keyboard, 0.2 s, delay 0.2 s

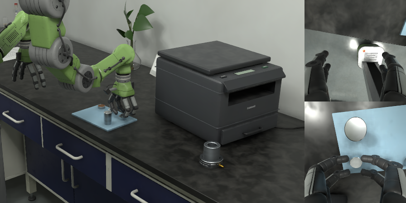R -101 785 1865, 0 100 0, -67 0 74, 24, tips 19 -20 130, 18 20 131, -18 20 131, -18 -20 131. L -503 690 1984, 0 100 0, 78 0 -63, 126, tips 18 74 147, 18 -74 147, -18 -74 147, -18 74 147. Base. Camera 1630, 1 36 93, 100 -2 0

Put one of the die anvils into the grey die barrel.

R> a1 f3
